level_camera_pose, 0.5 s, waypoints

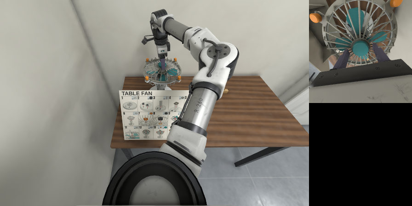R 46 415 627, 11 99 1, -9 0 100, 70. Base. Head 0 52. Camera 701, 0 78 62, 100 0 0
R512604407511599501491500600070 B500500500 E500500

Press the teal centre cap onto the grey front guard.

R511592396509600501491500600070 E499499
